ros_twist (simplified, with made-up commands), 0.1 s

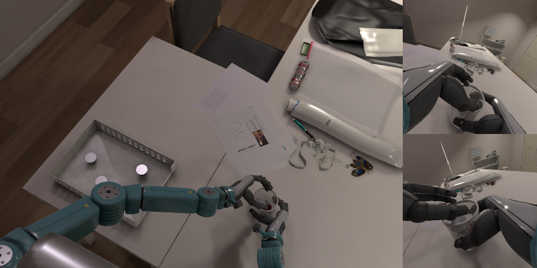R 654 -208 51, 46 68 -57, 83 -56 0, 74, tips 15 3 125, 21 90 125, 5 92 125. L 656 -200 120, 20 -83 -52, -97 -23 0, 50, tips 15 -14 124, 21 -79 125, 4 -79 126. Camera 108 -198 1303, 47 21 -86, 48 -88 5

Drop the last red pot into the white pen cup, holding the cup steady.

right_twist: {linear: {x: 0.000, y: 0.000, z: 0.000}, angular: {x: 0.00, y: 0.00, z: 0.00}}
right_gripper: {position: 0.059}
right_thumb: {thumb_x: 0.005, thumb_y: -0.030, thumb_z: -0.002}
right_index: {index_x: 0.000, index_y: 0.000, index_z: 0.000}
right_middle: {middle_x: -0.003, middle_y: 0.010, middle_z: 0.000}
left_twist: {linear: {x: -0.009, y: 0.066, z: 0.050}, angular: {x: 0.00, y: 0.00, z: 0.00}}
left_gripper: {position: 0.053}
left_thumb: {thumb_x: 0.009, thumb_y: 0.019, thumb_z: 0.000}
left_index: {index_x: 0.000, index_y: -0.026, index_z: 0.000}
left_middle: {middle_x: 0.000, middle_y: -0.019, middle_z: 0.001}
